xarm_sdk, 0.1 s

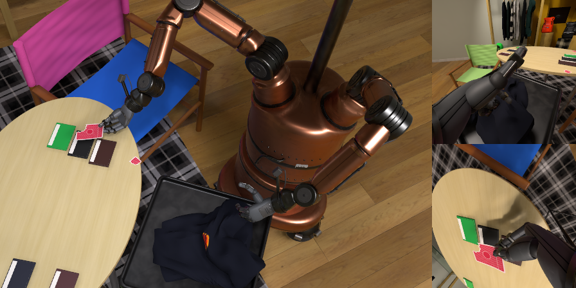R 367 -622 858, 76 -64 -7, -6 4 -100, 0, tips 13 33 106, 18 43 106, 3 41 107, -10 38 102. L 508 -108 882, -33 -61 -72, -89 45 3, 0, tips 97 -34 42, 18 -48 105, 5 -37 62, -8 -34 56. Camera 1209 -96 2262, -54 -9 -84, -29 95 8
right.set_servo_cartesian([367.5, -622.0, 858.0, -94.1, -0.4, -130.0])
right.set_gripper_position(0)
right.move_thumb(12.6, 32.6, 105.9)
right.move_index(17.9, 43.0, 105.8)
right.move_middle(3.3, 41.4, 106.8)
right.move_ring(-10.1, 38.3, 102.4)
left.set_servo_cartesian([507.9, -107.8, 882.5, 177.3, -43.8, -114.8])
left.set_gripper_position(0)
left.move_thumb(97.0, -34.4, 42.5)
left.move_index(17.6, -47.6, 105.2)
left.move_middle(5.3, -36.7, 62.5)
left.move_ring(-8.4, -34.1, 55.6)

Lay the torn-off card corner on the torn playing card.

right.set_servo_cartesian([367.4, -622.0, 857.7, -94.1, -0.4, -130.0])
right.move_thumb(12.8, 42.7, 102.9)
right.move_index(17.2, 37.1, 103.8)
right.move_middle(3.9, 36.9, 104.3)
right.move_ring(-10.1, 39.0, 102.4)
left.set_servo_cartesian([499.2, -175.0, 890.5, 185.2, -28.3, -126.1])
left.set_gripper_position(2)
left.move_thumb(97.0, -34.5, 42.5)
left.move_index(17.6, -47.4, 105.2)
left.move_middle(5.3, -36.7, 62.7)
left.move_ring(-8.2, -34.2, 56.3)
